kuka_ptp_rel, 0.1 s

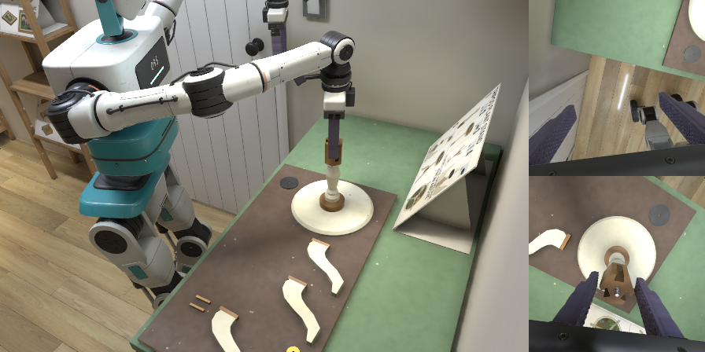R joints 101 3 -100 42 -76 92 39, 602 -67 1024, 0 0 -100, 2 100 0, 57. L joints -30 135 35 102 127 -80 34, 432 297 1098, 0 0 -100, 0 -100 0, 128. Torso joints 383. Base. Camera 598 -972 1652, -15 77 -62, 99 14 -8

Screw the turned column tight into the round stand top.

R: PTP_REL {A1 -0.30, A2 -0.34, A3 0.55, A4 -0.71, A5 -0.50, A6 0.44, A7 -12.06}
